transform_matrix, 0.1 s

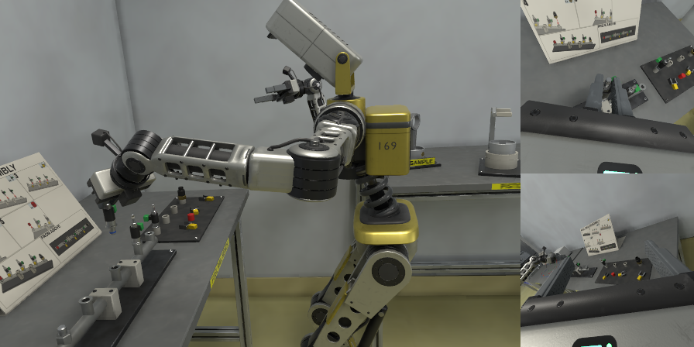R 351 -305 348, 77 63 -7, 58 -74 -34, 110. L 502 459 214, 73 -38 -57, -46 -89 0, 14. Base. Camera -28 1153 472, 26 -93 -27, -96 -25 -7
right matrix: 0.269 0.578 0.770 0.351 -0.225 -0.740 0.634 -0.305 0.936 -0.344 -0.069 0.348; gripper: 0.110
left matrix: 0.508 -0.459 0.729 0.502 -0.261 -0.888 -0.378 0.459 0.821 0.002 -0.571 0.214; gripper: 0.014
base: 0.000 0.000 0.000

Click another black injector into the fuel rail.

right matrix: 0.270 0.577 0.771 0.351 -0.225 -0.740 0.633 -0.305 0.936 -0.344 -0.070 0.348
left matrix: 0.461 -0.579 0.673 0.490 -0.325 -0.816 -0.479 0.488 0.826 0.002 -0.564 0.191; gripper: 0.000
